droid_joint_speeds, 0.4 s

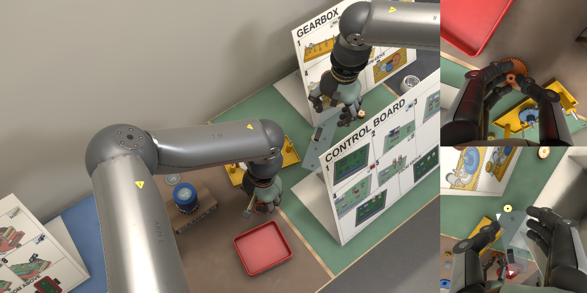R joints 97 25 -118 79 -69 12 -88, 598 -195 137, -3 -3 -100, -62 -78 4, 42, tips 0 -31 145, 23 29 146, 0 29 146, -23 29 146. L joints 86 10 -120 93 -59 -6 38, 461 34 26, 0 0 -100, 70 72 -1, 12, tips 0 11 145, 23 -9 145, 0 -19 147, -23 -8 145. Torso joints 813. Base. Camera 157 172 961, 45 -7 -89, -25 -97 -5

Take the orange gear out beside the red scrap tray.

[0.00, 0.00, 0.00, 0.00, 0.00, 0.00, 0.00, 0.78, 0.000, 0.000, 0.000, 0.000, 0.000, 0.000, 0.000, 0.000, 0.000, 0.000, 0.000, 0.000, -0.01, 0.00, 0.00, 0.00, 0.00, 0.00, -0.01, 0.85, 0.000, 0.018, 0.003, 0.000, -0.011, 0.000, 0.000, -0.021, 0.004, 0.000, -0.012, 0.000, 0.000, 0.000, 0.000, 0.000]
